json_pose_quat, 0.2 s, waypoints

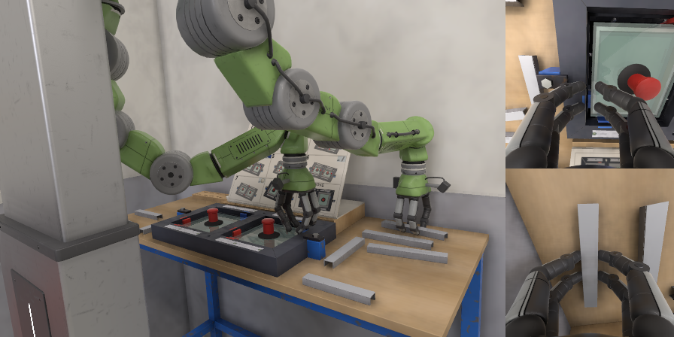R 647 -305 15, 1 0 -100, -99 15 -1, 19, tips 18 -17 146, 18 17 146, -18 17 146, -18 -17 146. L 394 -103 62, 0 0 -100, 0 100 0, 13, tips 18 15 147, 18 -15 147, -18 -15 147, -18 15 146. Base. Camera -318 -579 351, 75 64 -16, 64 -76 -7
{"right": {"position": [0.647, -0.305, 0.015], "rotation": [0.003, -0.651, 0.759, -0.001], "gripper": 0.019, "thumb": [0.018, -0.017, 0.146], "index": [0.018, 0.017, 0.146], "middle": [-0.018, 0.017, 0.146], "ring": [-0.018, -0.017, 0.146]}, "left": {"position": [0.394, -0.103, 0.062], "rotation": [0.000, 0.001, -1.000, 0.000], "gripper": 0.013, "thumb": [0.018, 0.015, 0.147], "index": [0.018, -0.015, 0.147], "middle": [-0.018, -0.015, 0.147], "ring": [-0.018, 0.015, 0.146]}, "base": [0.000, 0.000, 0.000]}

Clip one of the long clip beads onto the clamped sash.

{"right": {"position": [0.647, -0.306, 0.016], "rotation": [0.003, -0.651, 0.759, 0.000], "gripper": 0.004, "thumb": [0.018, -0.005, 0.141], "index": [0.018, -0.001, 0.138], "middle": [-0.018, -0.001, 0.139], "ring": [-0.018, 0.001, 0.138]}, "left": {"position": [0.394, -0.102, 0.062], "index": [0.018, -0.015, 0.146], "ring": [-0.018, 0.014, 0.147]}, "base": [0.000, -0.001, 0.000]}
